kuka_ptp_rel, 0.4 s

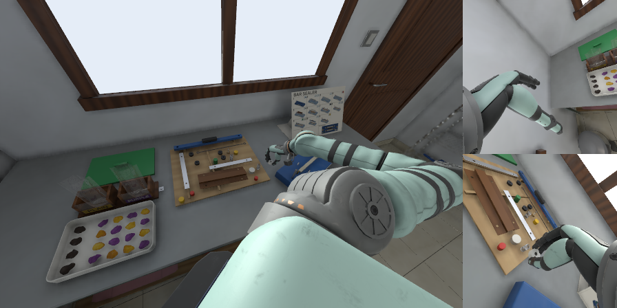R joints -59 58 35 118 77 -42 20, 196 -558 928, 1 1 -100, 97 -25 0, 15, tips 13 25 105, 20 53 106, 6 53 106. L joints 13 130 20 107 143 -83 55, 386 328 1345, 0 0 -100, -100 0 0, 81, tips 13 10 103, 18 -89 104, 3 -90 105. Torso joints 318. Base. Head -52 44. Camera 69 -65 1449, 41 -57 -72, -79 -62 4

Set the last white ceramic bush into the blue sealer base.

R: PTP_REL {A1 1.11, A2 -14.16, A3 13.29, A4 -8.83, A5 24.97, A6 -15.89, A7 -29.97}
R: GRIP(0.1)
R: SET_thumb({thumb_x 0.1, thumb_y -1.3, thumb_z -0.5})
R: SET_index({index_x -0.2, index_y -1.3, index_z -0.8})
L: PTP_REL {A1 0.05, A2 0.19, A3 0.11, A4 -0.32, A5 0.33, A6 -0.21, A7 -0.11}
SET_torso({t1 -1.8})
